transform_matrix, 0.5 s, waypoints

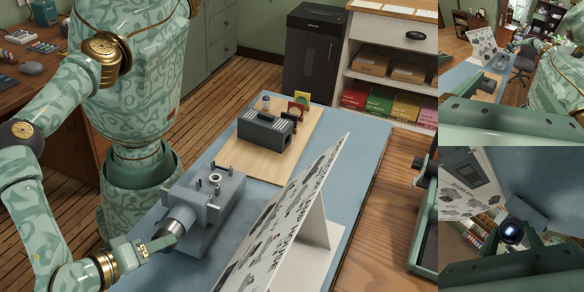R 421 -540 81, 42 86 -29, -63 5 -77, 48. L 368 193 356, -1 -95 -30, -100 0 3, 110. Base. Camera 724 -978 737, -30 73 -62, 93 36 -1
right matrix: 0.651 -0.633 0.419 0.421 -0.507 0.048 0.861 -0.540 -0.565 -0.772 -0.290 0.081; gripper: 0.048
left matrix: 0.032 -0.999 -0.006 0.368 -0.303 -0.004 -0.953 0.193 0.952 0.032 -0.303 0.356; gripper: 0.110
base: 0.000 0.000 0.000

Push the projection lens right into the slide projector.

right matrix: 0.648 -0.636 0.420 0.423 -0.517 0.037 0.855 -0.519 -0.559 -0.771 -0.305 0.081; gripper: 0.038
left matrix: 0.032 -0.999 -0.013 0.367 -0.296 0.003 -0.955 0.193 0.955 0.034 -0.295 0.355
